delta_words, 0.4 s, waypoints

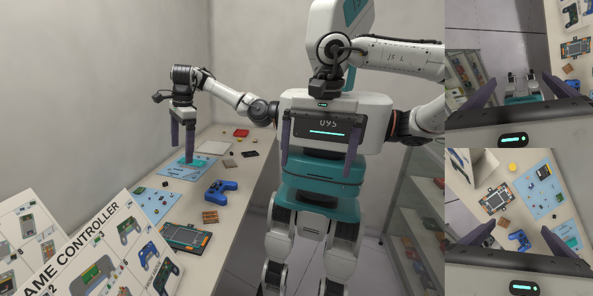R -147 333 783, -10 99 4, -48 -9 87, 128. L 216 263 520, 0 100 0, -91 0 41, 128. Base. Camera 611, 0 38 92, 100 1 0

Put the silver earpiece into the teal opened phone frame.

R left 14 down 17 away 43 tipnear 2 cw 24 tipleft 1 L right 0 tipaway 0
